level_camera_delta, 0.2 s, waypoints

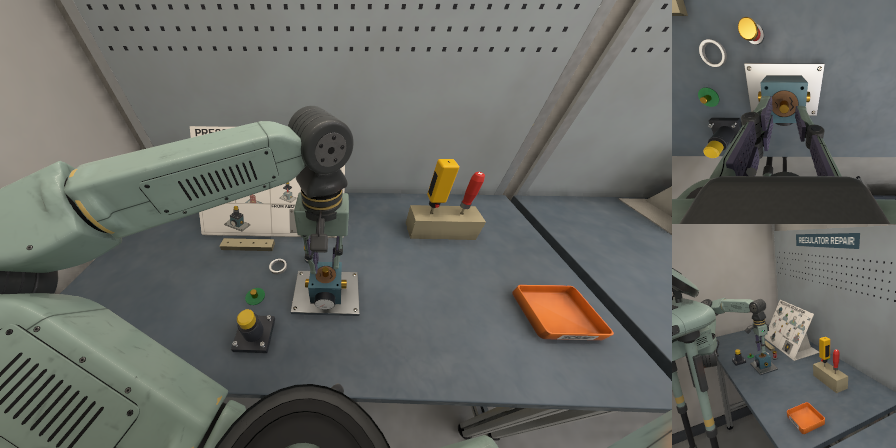R -22 364 292, 0 100 0, 100 0 -3, 30. Base. Camera 483, 0 67 74, 100 0 0

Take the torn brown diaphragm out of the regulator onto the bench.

R500509500500500500500 B500500500
